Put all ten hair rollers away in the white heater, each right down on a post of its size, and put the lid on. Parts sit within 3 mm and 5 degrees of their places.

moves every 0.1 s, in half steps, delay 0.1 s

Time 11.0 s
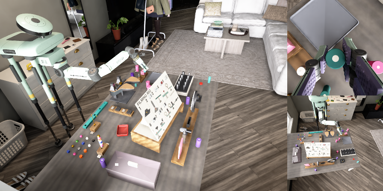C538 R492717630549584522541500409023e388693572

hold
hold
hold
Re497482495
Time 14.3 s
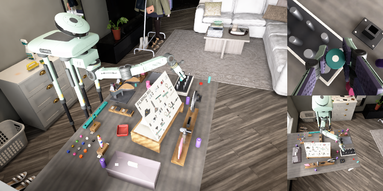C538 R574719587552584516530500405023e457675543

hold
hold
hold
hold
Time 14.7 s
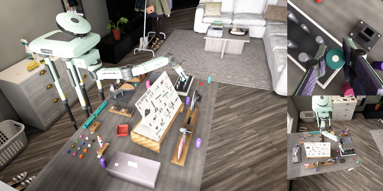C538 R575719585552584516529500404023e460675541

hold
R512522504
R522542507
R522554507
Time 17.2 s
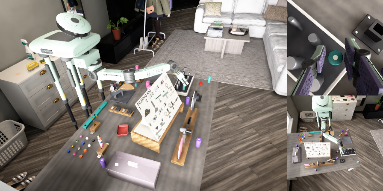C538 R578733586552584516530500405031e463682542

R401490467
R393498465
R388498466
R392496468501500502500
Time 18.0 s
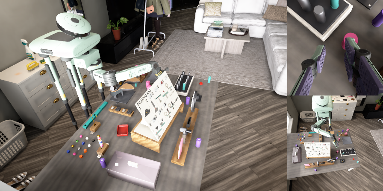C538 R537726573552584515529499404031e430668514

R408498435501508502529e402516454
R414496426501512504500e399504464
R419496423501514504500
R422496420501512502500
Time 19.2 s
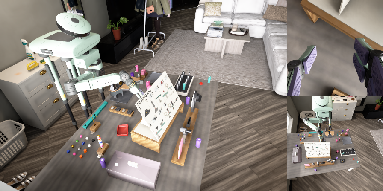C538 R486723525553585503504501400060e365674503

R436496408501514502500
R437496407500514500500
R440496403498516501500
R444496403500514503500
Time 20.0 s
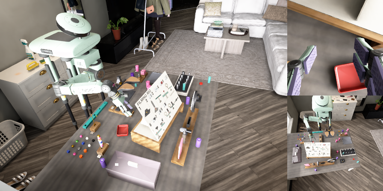C538 R460721485552585492484501401060e341681510

R455496397500516503500
R455496397498514501500
R455496397498514501500
R454496393498516501500
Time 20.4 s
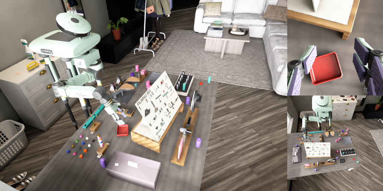C538 R450720464550586487474501404060e340683511

R456500399500514500500
R453506398498514501500
R450514401498516501500
R447522403498516501500
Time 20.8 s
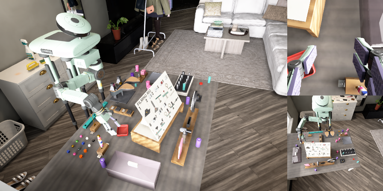C538 R440720442548586483464501407060e342685509

R446530406498516501500
R444538410498516501500
R444546417498516501500
R446548426498514501500
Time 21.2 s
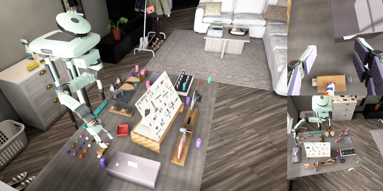C538 R429726423545587478454501411060e346688507

R453546440498512501500
R463540455498510501500
R478528472498508501500
hold
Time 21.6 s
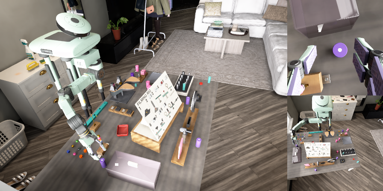C538 R418736410543587474447501415060e349693505

hold
R500498500
hold
R503514498500500500488
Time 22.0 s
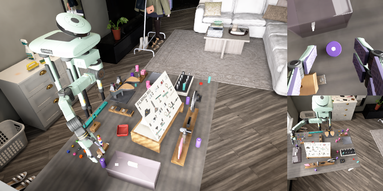C538 R417737408542587473445500416060e350694505

R509538496
R514558495
R515562494
R515558494
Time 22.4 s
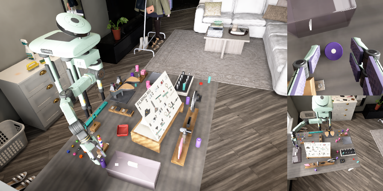C538 R419746407542587473445500416048e351697504

R513548494498500501500
R508534494
hold
hold
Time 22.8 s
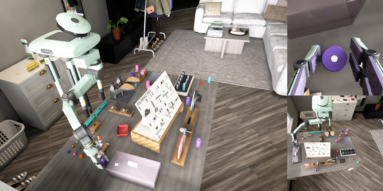C538 R421755406541587473445500416048e353702503

R500498500
R500500500500500500474
hold
hold
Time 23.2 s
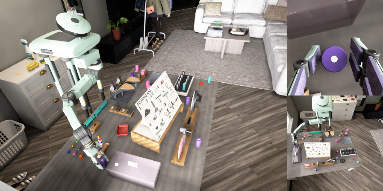C538 R421755406541587473445500416047e353702503

hold
hold
hold
hold
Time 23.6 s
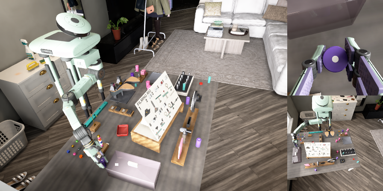C538 R421755406541587473445500416030e353702503

hold
hold
R500500500500500500490
hold
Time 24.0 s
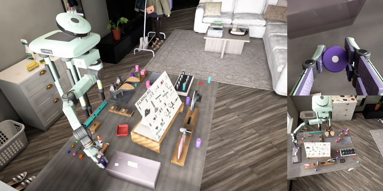C538 R421755406541587473445500416030e353702503

hold
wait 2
R500472500
R500442500
R502412503
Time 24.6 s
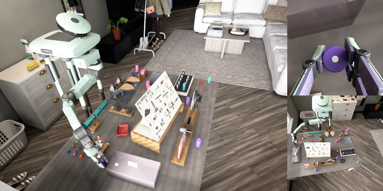C538 R421753406541587473445500416030e353701503

R503402508
R506394513
R510390518
R517390527
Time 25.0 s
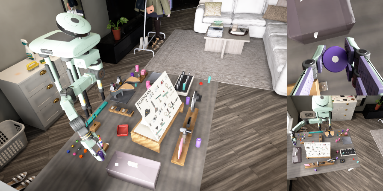C538 R422733408541587472445499416030e353691503

R521396537
R526402548
R533410557502498499500
R538422568502492499500
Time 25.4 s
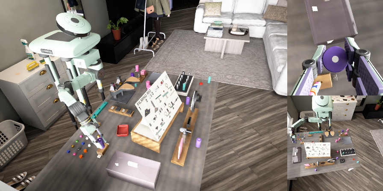C538 R426711415541587472445499416030e352679505

R542432578500484500500
R548446586500480500500
R553458593502480499500
R555472596502482499500
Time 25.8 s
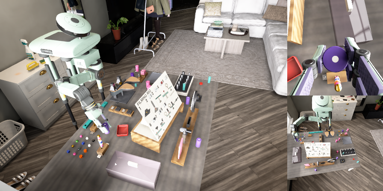C538 R435697431543587475453499412030e350672509

R555482596502482499500
R556492597503484500500
R556498597503484500500
R556506600500484500500
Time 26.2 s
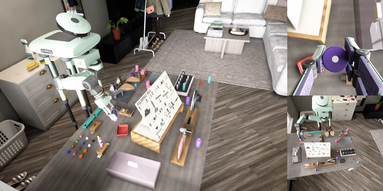C538 R447692451546587481464499407030e348669511

R556510600502484499500
R554510601502486499500
R553510600502486499500
R548510600500486500500
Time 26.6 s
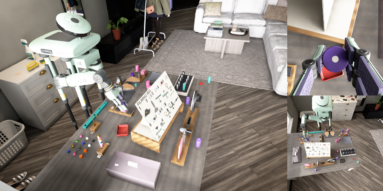C538 R458694472548587486474499404030e348667511

R547510602502484499500
R543510604502484499500
R543510607503486500500e530508484
R539510605501486502500e533510481
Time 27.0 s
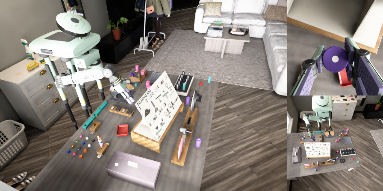C538 R468696494549587492484500401030e351665510

R539510605500486500500e534500486
R535510610500484500500
R531508607500486500500
R529510607502486499500e551512482
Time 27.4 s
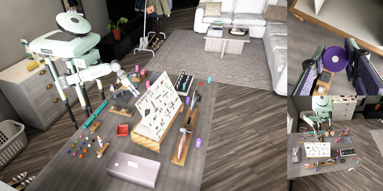C538 R477698516549587496494499400030e359665508

R527510608502486499500e557516480
R526512611502484499500
R522510609500484500500e564496490
R519510611500486500500e574506487
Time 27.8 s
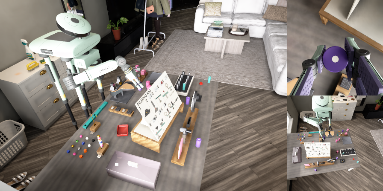C538 R483700539550587502504499400030e370665505

R518510609503486500500e574498494
R514510615503486500500e584500498
R512508614500484500500e590502500
R509510614500486500500e592498506
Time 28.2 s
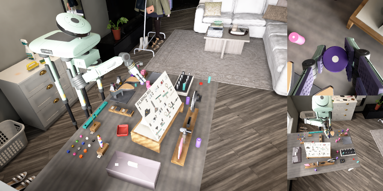C538 R486702562549587507514500401030e386664503

R508510612500486500500e601504512
R503510613502486499500e597500520
R503510613502486499500e604504527
R502510614500486500500e608502536
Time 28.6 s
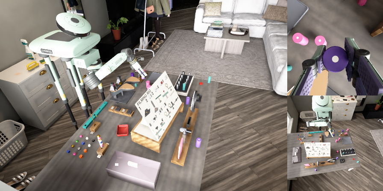C538 R488704585548587512524500403030e406664506

R502510614500486500500e614512545
R502508614502486499500e610512552
R502508614502486499500e600500562
R501510609500486500500e594502568
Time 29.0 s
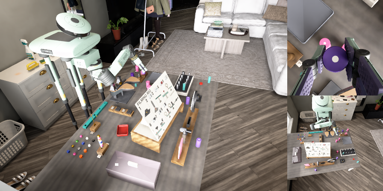C538 R489706610547587516534500406030e430666515

R502510611500486500500e594512575
R502512611500486500500e584506578
R504514614502484499500
R506516610502486499500e569512588
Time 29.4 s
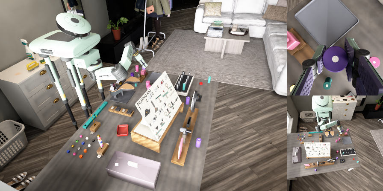C538 R489709633544587521543499410030e449666532

R509520611502486499500e573536590
R512528608502486499500
R516532606502486499500
R518532599502486499500
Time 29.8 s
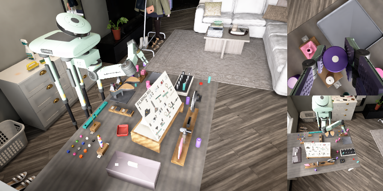C538 R491713657542587525552500415030e464670551

R520532591502486499500
R518528571500490500500
R514522551502492499500
R508512529
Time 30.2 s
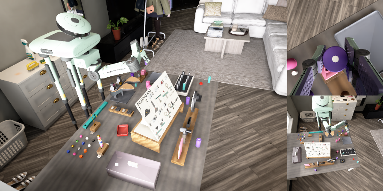C538 R495720676540587529560499420030e470673568

hold
hold
hold
B499500500
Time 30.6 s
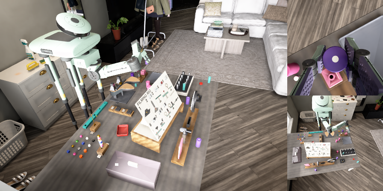C538 R496722679540587530561500421030e471674570

B498501498
B495503494
B491506490
B486509486
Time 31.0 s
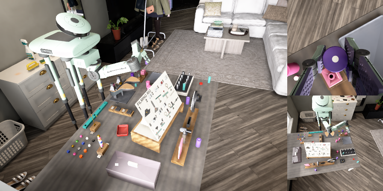C538 R496722679540587530561500420030e470674570

B483511481
R500500500 B479514477
B476516473
B472519469
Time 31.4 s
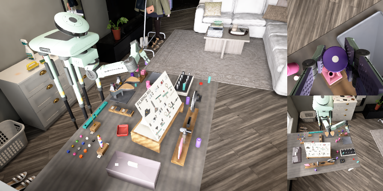C538 R495722677541587528556500417030e464674570

B469521465
B466523462
B462526458
B459528454
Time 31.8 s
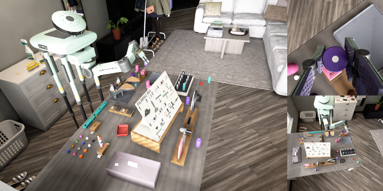C538 R492722674544587524548500412030e451674570

B457530451
B454533447
B451535445
B449536442
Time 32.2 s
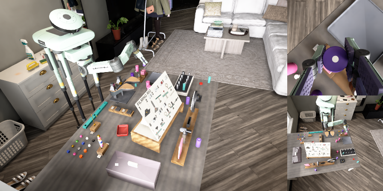C538 R489722670547587517535500406030e433674573

B447537441
B444540436
B443541436
B441543433
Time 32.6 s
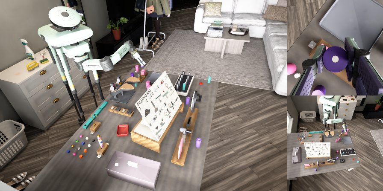C538 R484722666549587509519500402030e412674580

B440543431
B439544430
B439544430
B438546428
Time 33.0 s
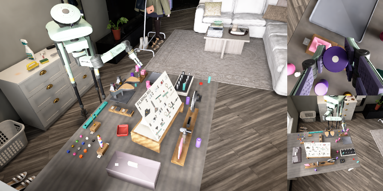C538 R477722662550587499499500400030e390674592

B438546428
B437546428
B436546427
B437546428
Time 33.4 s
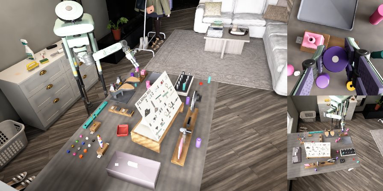C538 R469722659549587489478500403030e369674609

B437546428
B438545429
B438545429
B439544430
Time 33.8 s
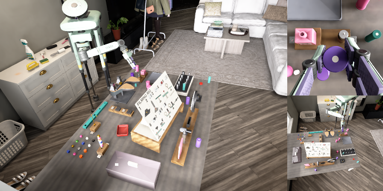C538 R461722659545587479458500409030e353674630

R500500500501500502500 B441543432
B442542433
B443541436
B445539438
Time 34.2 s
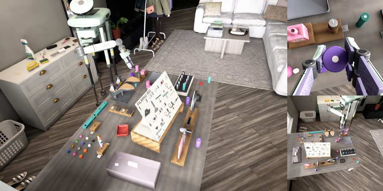C538 R453722659540587471441500420030e342674653

B448537441
B450535443
B452534445
B455531449
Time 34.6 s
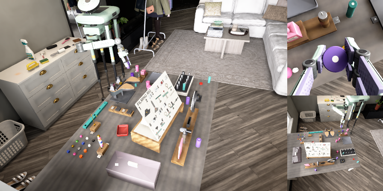C538 R447722661534587464427500431030e336674675

B458530452
B460527455
B463525458
B466523462
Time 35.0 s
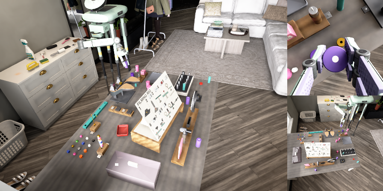C538 R442722664528587460418500442030e334674693

B470521467
B473518471
B476516473
B480513478
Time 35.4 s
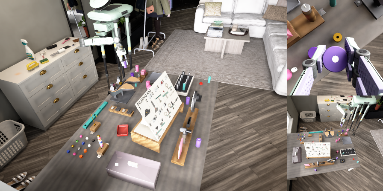C538 R439722666524587457413500451030e335674706

B484510482
B488508486
R500500500 B492505491
B496503495
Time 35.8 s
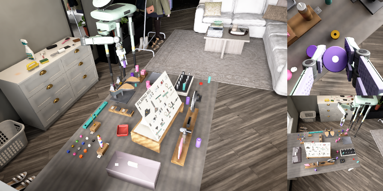C538 R437722667522587456410500456030e335674713

B496502496
B492505490
B485510480
B476516469
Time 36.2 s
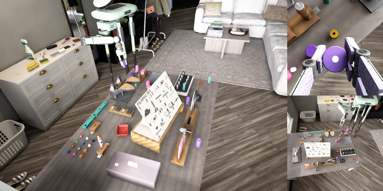C538 R436722668521587455409500458030e335674716

B468522458
B461527448
B455532440
B451535435
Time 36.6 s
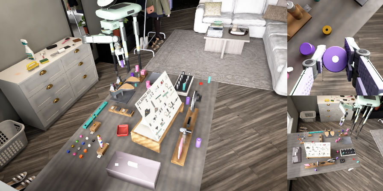C538 R430722670516587453405500468030e335674729

B448538429
B445541424
B443543421
B442543421
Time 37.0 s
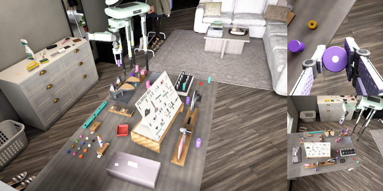C538 R420722675506587451401500488030e340674752

B443542423
B445540425
B449538429
B454534437
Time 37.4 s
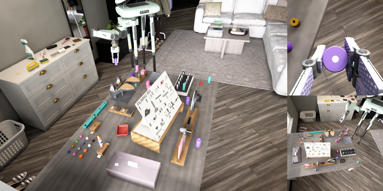C538 R412722684495587451401500511030e350674777

B458530444
B463525451
B471520461
B479514471
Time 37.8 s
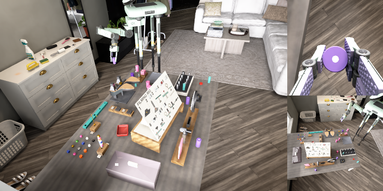C538 R406722691486587453404500527030e361674793

B487509482
B494504493
B494505501
B488511505
